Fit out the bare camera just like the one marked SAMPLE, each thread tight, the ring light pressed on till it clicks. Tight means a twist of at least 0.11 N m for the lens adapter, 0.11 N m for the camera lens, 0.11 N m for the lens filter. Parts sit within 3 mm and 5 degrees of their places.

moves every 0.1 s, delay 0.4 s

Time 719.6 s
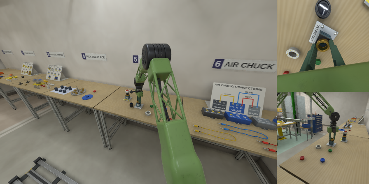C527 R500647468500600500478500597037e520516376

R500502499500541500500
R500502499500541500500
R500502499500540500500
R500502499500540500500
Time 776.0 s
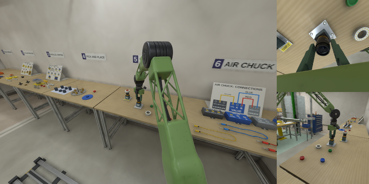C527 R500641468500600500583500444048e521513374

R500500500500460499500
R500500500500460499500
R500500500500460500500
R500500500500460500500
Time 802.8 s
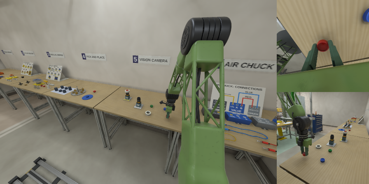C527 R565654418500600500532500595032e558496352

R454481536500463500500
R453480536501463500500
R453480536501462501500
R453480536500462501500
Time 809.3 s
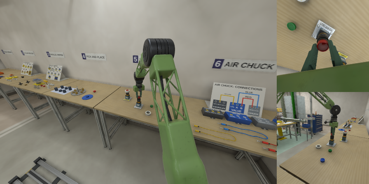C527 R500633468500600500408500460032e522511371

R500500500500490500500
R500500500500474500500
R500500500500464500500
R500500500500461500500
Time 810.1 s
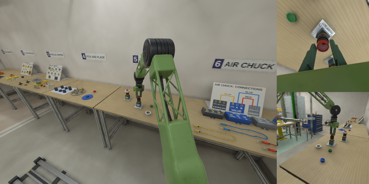C527 R500633468500600500426500433041e522511371

R500500500500460500500
R500501500500460500500
R500500500500460500500
R500500500500461500500
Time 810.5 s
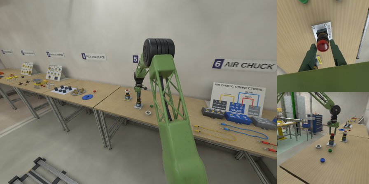C527 R500633468500600500478500403041e522511371

R500500500500461500500
R500500500500460500500
R500499500500460500500
R500500500500460500500
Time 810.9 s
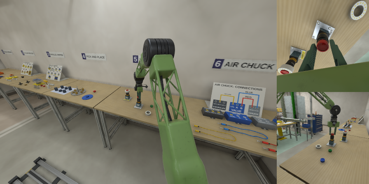C527 R500633468500600500537500407041e522511371

R500500500500460500500
R500500500500460500500
R500500500500460500500
R500500500500460500500
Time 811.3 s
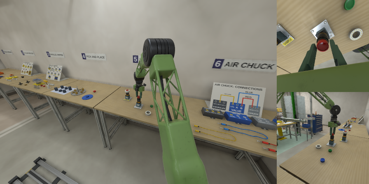C527 R500633468500600500583500445041e522511371

R500500500500461500500
R500500500500461500500
R500500500500460500500
R500500500500460500500
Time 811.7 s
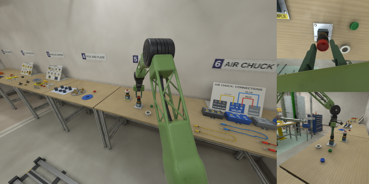C527 R500633468500600500600500510041e522511371

R500500500500460500500
R500500500500460500500
R500500500500460500500
R500500500500460500500
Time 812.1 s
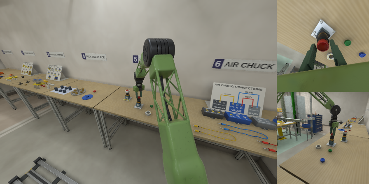C527 R500633468500600500577500564041e522511371

R500500500500460500500
R500500500500461500500
R500499500500461500500
R500500500500460500500
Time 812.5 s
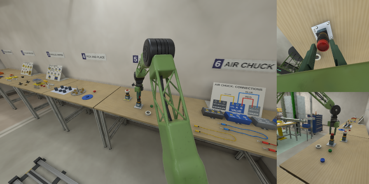C527 R500633468500600500526500597041e522511371

R500500500501460500500
R500500500501460500500
R500499499500460500500
R500500500500460500500
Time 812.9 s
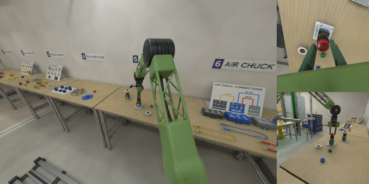C527 R500633468500600500474500597041e522511371

R500500500500460500500
R500500500500460500500
R500500500500461500500
R500500500500479500482
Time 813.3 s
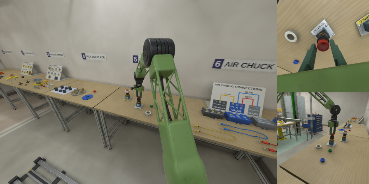C527 R500633467500600500419500559041e522511371

R500500500500510500500
R500500500500532500500
R500500500500540500500
R500500500500541500500
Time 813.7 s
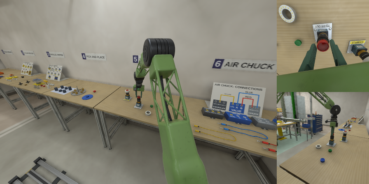C527 R500633467500600500400500510041e522511371

R500500500500540500500
R500500500500540500500
R501500500500540500500
R501500500500540500500
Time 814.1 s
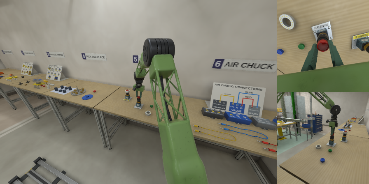C527 R500633467500600500410500543033e522511371

R501500500500540500500
R500500500500540500500
R501500500500540500500
R501500500500539500500
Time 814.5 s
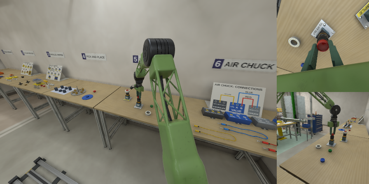C527 R500633468500600500457500590032e522511371

R501500499500539500500
R501500499500540500500
R501500499500540500500
R501500499500540500500
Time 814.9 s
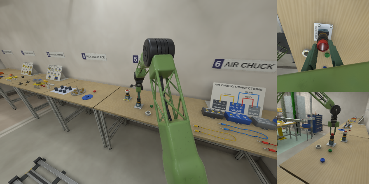C527 R500633468500600500516500599032e522511371

R501500499499540500500
R501500499499540500500
R501500499500540500500
R500500499500540500500
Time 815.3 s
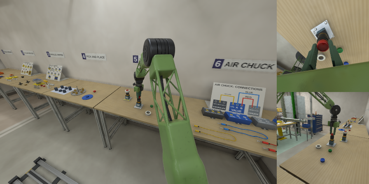C527 R500633468500600500563500578032e522511371

R500500499499540500500
R500500499499540500500
R500500499500540500500
R500500499500540500500
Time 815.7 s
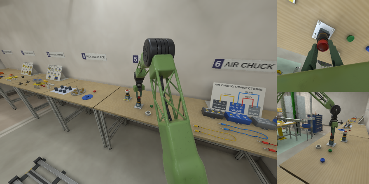C527 R500633468500600501598500520032e522511371

R500500499499540500500
R500500499499540500500
R500500499500540500500
R500500499500540500500
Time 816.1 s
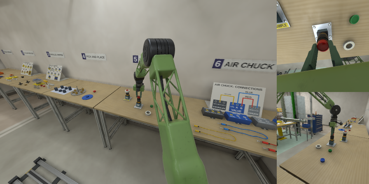C527 R500633468500600501592500461032e522511371

R500500499500540500500
R500500499500539500500
R500500499500539500500
R500500499499540500500
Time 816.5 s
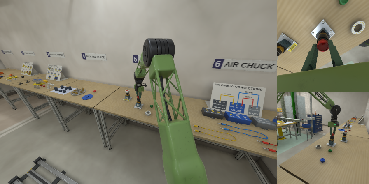C527 R500633468500600500553500415032e522511371

R500500499500540500500
R500500500500540500500
R499500500500540500500
R500500500500540500500
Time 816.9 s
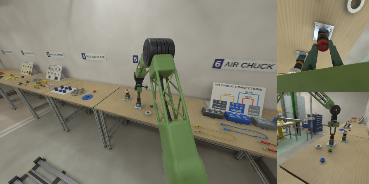C527 R500633468500600500496500400032e522511371

R500500500500540500500
R500500500500540500500
R500500500500531500510
R500500500500515500509
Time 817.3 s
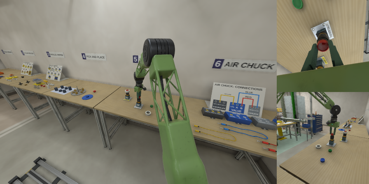C527 R500633468500600500440500420032e522511371

hold
hold
hold
hold
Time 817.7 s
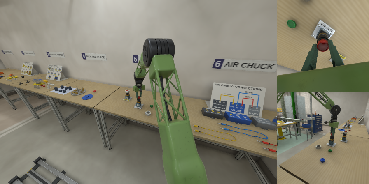C527 R500633468500600500410500457032e522511371

R500500500500483500500
R500500500500466500500
R500500500500460500500
R500500500500460500500
R500500500500460500500
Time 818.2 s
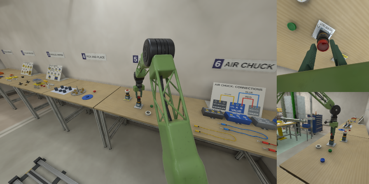C527 R500633468500600500410500457042e522511371

R500500500500460500500
R500500500500460500500
R500500500500460500500
R500500500500461500500
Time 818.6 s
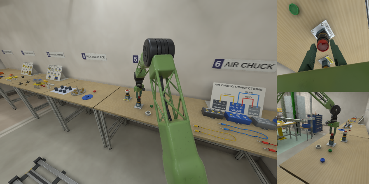C527 R500633468500600500450500414042e522511371

R500500500500461500500
R500500500500460500500
R500500500500460500500
R500500500500460500500
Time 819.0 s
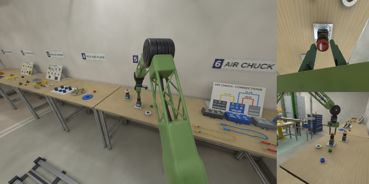C527 R500633468500600500508500400042e522511371

R500500500500460500500
R500500500499460500500
R500500500499460500500
R500500500500460500500
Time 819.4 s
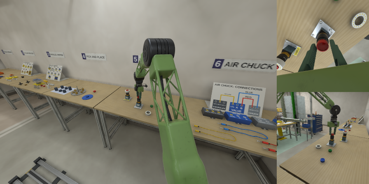C527 R500633467500600500557500418042e522511371

R500499500500460500500
R500500500500460500500
R500501500500460500500
R500500500500461500500
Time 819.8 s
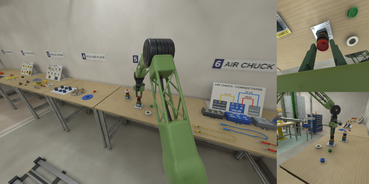C527 R500633468500600500594500465042e522511371

R500500500500461500500
R500500500500460500500
R500500500500460500500
R500500500500460500500
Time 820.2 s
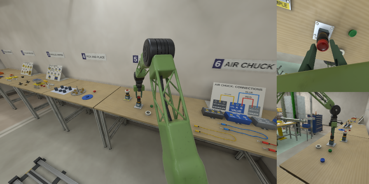C527 R500633467500600500595500532042e522511371

R500500500500460500500
R500500500500460500500
R500500500500460500500
R500500500500460500500
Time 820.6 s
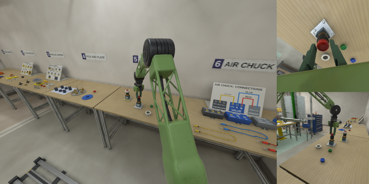C527 R500633468500600500566500575042e522511371

R500500500500460500500
R500500500500460500500
R500500500500461500500
R500500500500461500500
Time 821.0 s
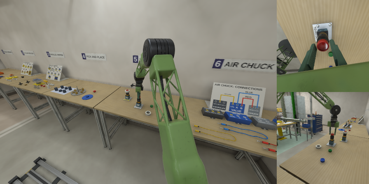C527 R500633468500600500503500600042e522511371

R500500500500460500500
R500500500500460500500
R500500500500460500500
R500500500500460500500
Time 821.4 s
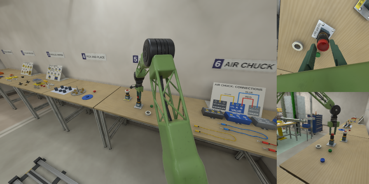C527 R500633468500600500453500588042e522511371

R500500500500460500500
R500500500500466500482
R500500500500494500500
R500500500500524500500
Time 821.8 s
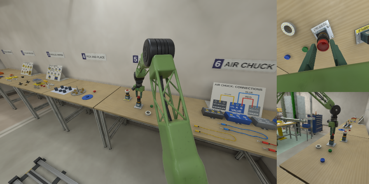C527 R500633468500600500408500539042e522511371

R500500500500538500500
R500500500500540500500
R500500500500540500500
R500499500500540500500
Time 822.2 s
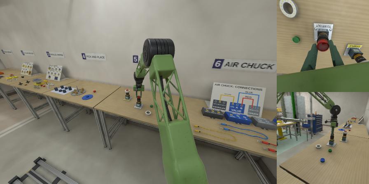C527 R500633468500600500401500514033e522511371

R500499500500540500500
R500499500501540500500
R500499500501540500500
R500500500500540500500
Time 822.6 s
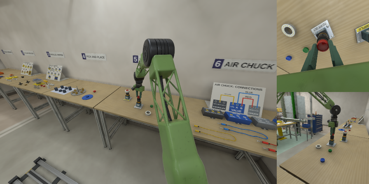C527 R500633468500600500426500567032e522511371

R500500500500540500500
R500499500500540500500
R500499500500540500500
R500499500500540500500
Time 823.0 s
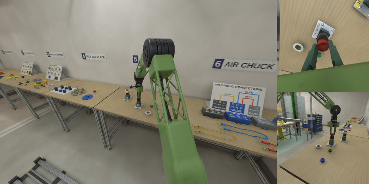C527 R500633468500600500478500597032e522511371

R500500499500539500500
R500500499500539500500
R501499499500540500500
R501499499500540500500
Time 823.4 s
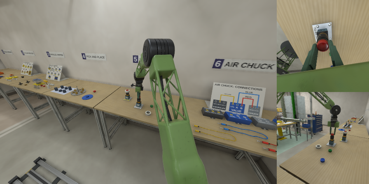C527 R500633468500600500537500593032e522511371

R500499499500540500500
R500500499500540500500
R500500499500540500500
R500499499500540500500
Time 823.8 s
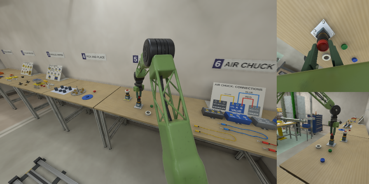C527 R500633468500600500579500562032e522511371

R500499499500540500500
R500499499499540500500
R500499499499540500500
R500500499500540500500
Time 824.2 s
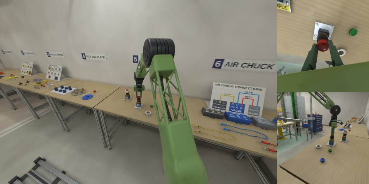C527 R500633468500600500600500498032e522511371

R500500499500540500500
R500499499499540500500
R500499499499540500500
R500499499500540500500
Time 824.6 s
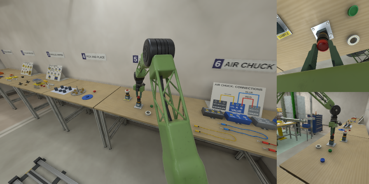C527 R500633468500600500581500442032e522511371

R500500499500539500500
R500500499499539500500
R500499499499540500500
R500499499499540500500
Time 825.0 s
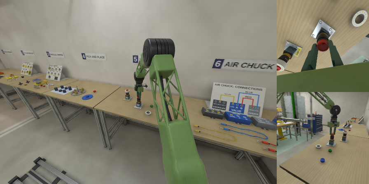C527 R500633468500600500533500406032e522510370

R500499499499540500500
R500500499499540500500
R500500499500540500500
R500499499500540500500
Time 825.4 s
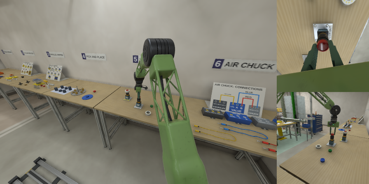C527 R500633468500600501474500403032e522511371

R500499500499537500510
R500499500499523500509
R500500500500508500500
hold
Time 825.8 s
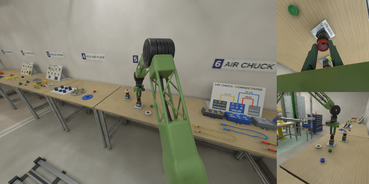C527 R500634468500600501424501435032e522511371

hold
hold
R500500500500483500500
R500500500500467500500
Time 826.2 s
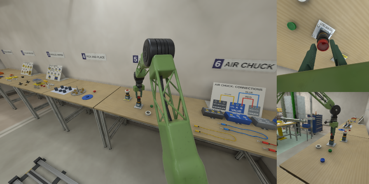C527 R500633468500600500409500459042e522511371

R500500500500461500500
R500500500500460500500
R500500500500460500500
R500500500500460500500
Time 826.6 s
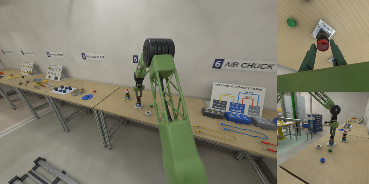C527 R500633468500600500421500438042e522511371

R500500500500460500500
R500500500500460500500
R500500500500460500500
R500500500500460500500
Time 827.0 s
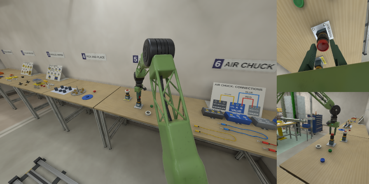C527 R500633468500600500471500404042e522511371

R500500500500460500500
R500500500500460500500
R500500500500461500500
R500500500500461500500
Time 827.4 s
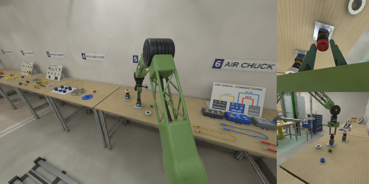C527 R500633468500600500523500403042e522511371

R500500500500460500500
R500500500500460500500
R500500500500460500500
R500500500500460500500
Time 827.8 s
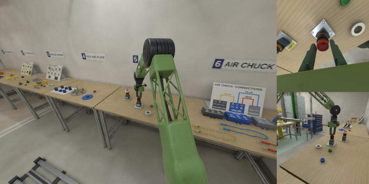C527 R500633468500600500579500439042e522511371

R500500500500460499500
R500500500500460499500
R500500500500460500500
R500500500500461500500
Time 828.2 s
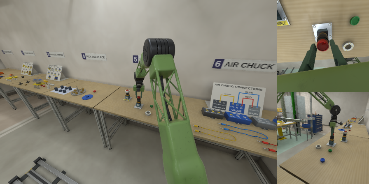C527 R500633468500600500600500495042e522511371

R500500500500461500500
R500500500500460500500
R500500500500460500500
R500500500500460500500
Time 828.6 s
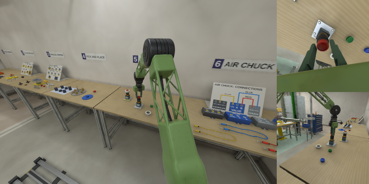C527 R500633468500600500585500552042e522511371

R500500500500460500500
R500500500500460500500
R500500500500460500500
R500500500500461500500
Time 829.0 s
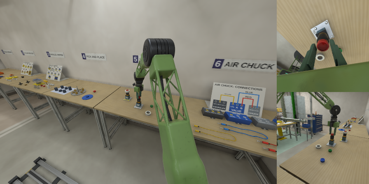C527 R500633468500600500540500592042e522511371

R500500500500461500500
R500500500500460500500
R500500500500460500500
R500500500500460500500
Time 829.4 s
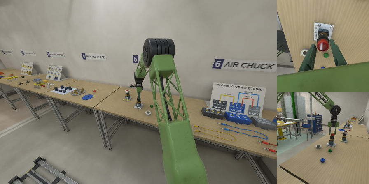C527 R500633468500600500481500598042e522511371

R500500500500460500500
R500500500500460500500
R500500500500460500500
R500500500500460500500
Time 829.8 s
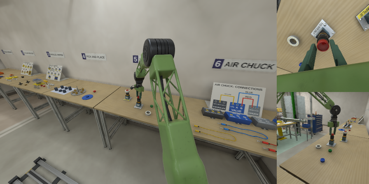C527 R500633468500600500429500570042e522511371

R500500500500466500482
R500500500500494500500
R500500500500524500500
R500500500500538500500
